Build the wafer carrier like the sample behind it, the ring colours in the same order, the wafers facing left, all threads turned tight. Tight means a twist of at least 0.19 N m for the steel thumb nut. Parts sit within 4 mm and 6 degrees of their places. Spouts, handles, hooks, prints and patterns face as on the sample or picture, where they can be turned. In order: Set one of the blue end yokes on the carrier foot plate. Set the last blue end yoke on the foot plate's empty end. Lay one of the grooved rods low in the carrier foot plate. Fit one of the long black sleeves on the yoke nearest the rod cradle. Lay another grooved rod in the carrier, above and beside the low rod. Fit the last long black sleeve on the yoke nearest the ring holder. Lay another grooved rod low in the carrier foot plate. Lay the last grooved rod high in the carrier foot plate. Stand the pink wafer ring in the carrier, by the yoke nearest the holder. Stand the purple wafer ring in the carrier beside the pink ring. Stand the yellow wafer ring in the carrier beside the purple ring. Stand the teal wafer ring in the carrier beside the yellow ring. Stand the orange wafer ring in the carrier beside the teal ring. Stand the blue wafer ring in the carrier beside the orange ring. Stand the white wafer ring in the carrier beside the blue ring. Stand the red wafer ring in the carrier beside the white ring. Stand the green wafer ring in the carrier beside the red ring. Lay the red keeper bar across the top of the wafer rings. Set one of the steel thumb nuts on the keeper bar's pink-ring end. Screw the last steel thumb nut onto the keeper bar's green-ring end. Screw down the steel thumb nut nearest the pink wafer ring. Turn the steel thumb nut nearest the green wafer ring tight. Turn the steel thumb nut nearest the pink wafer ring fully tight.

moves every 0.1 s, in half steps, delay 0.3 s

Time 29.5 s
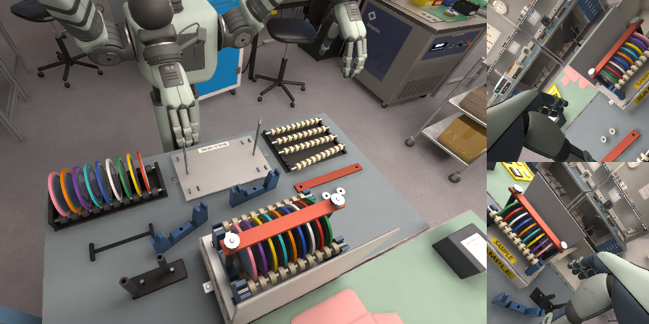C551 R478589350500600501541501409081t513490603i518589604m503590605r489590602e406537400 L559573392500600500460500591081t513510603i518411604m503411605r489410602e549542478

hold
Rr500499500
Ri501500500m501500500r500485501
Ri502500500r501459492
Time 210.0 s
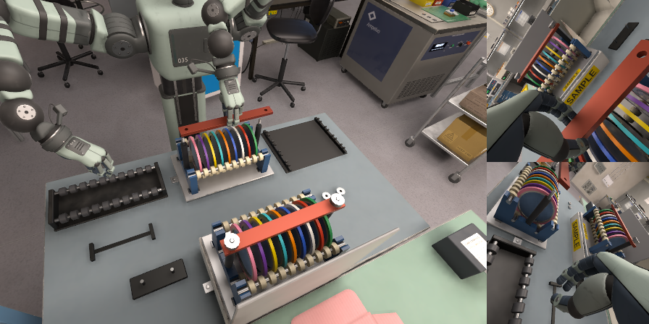C551 R420638355501600500599499485013t513526604i520551605m505552605r491533555e360569413 L496627397502600500460501592027t513483604i520444605m506444605r492465550e525540456

hold
L499498504
hold
hold
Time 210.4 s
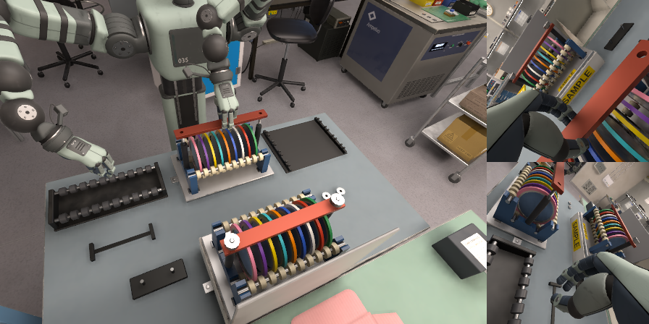C551 R421638355501600500599499485013t513526604i520551605m505552605r491533555e360569413 L496629398502600501460500592027t513483604i520444605m506444605r492465550e524541455

L504498503
L505498505
hold
hold
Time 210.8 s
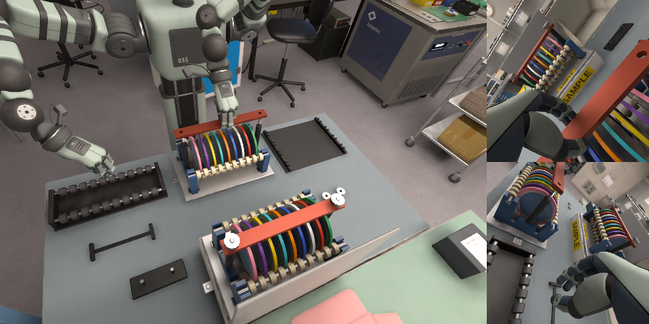C551 R420638355501600500599499485013t513526604i520551605m505552605r491533555e360569413 L495630398502600500460500592027t513483604i520444605m506444605r492465550e524541455

L502498502
hold
L502500502
L502500502
L502502502
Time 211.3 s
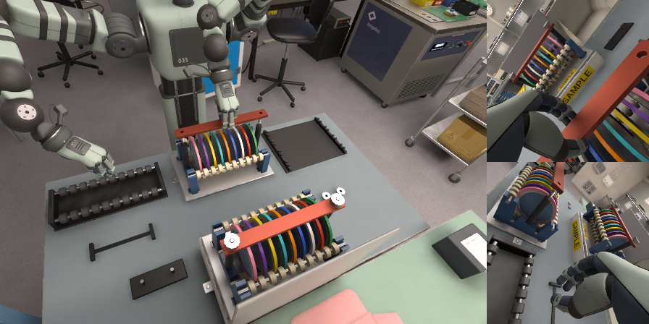C551 R420638355501600500599499485013t513526604i520551605m505552605r491533555e360569413 L496630398502600500460500592027t513483604i520444605m506444605r492465550e525541455

L502504500498500502500
L502506500
L502506500
L502508502
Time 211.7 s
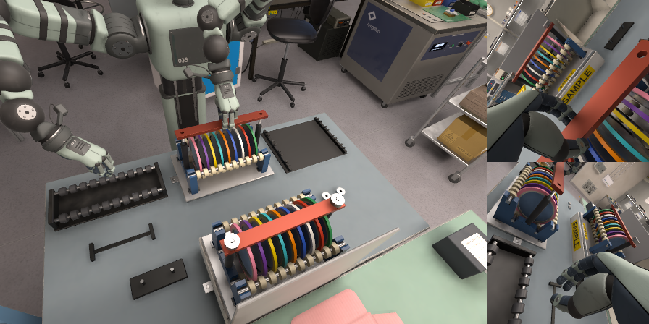C551 R420638355501600500599499485013t513526604i520551605m505552605r491533555e360569413 L496630397501600500460501592027t513483604i520444605m506444605r492465550e525541454

L500510502
L499510504
L501506504
L501504504
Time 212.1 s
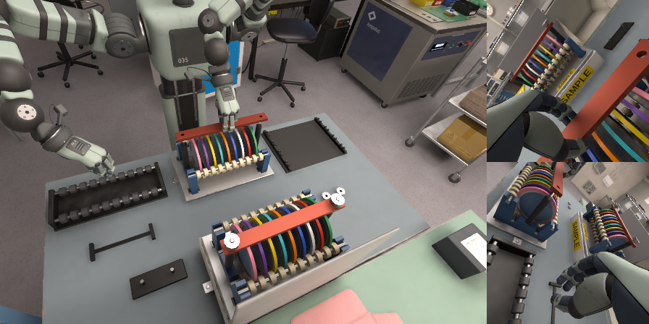C551 R420638355501600500599499485013t513526604i520551605m505552605r491533555e360569413 L496633397501600500460501592027t513483604i520444605m506444605r492465550e525542453

hold
hold
L502498502
hold
